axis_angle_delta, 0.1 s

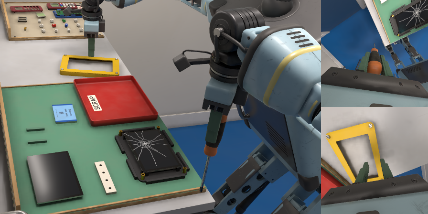R 407 -577 49, -3 0 -100, -26 -97 1, 34. L 361 220 248, 0 -1 -100, -64 -77 1, 29. Base. Camera 758 813 708, -36 -78 -52, -93 35 13

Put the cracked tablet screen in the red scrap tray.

right position: -0.2 2.8 2.1; rotation: 0.00 0.00 -1.00 4.0
left position: 0.0 0.0 0.0; gripper: 0.0
base: 0.0 0.0 0.0
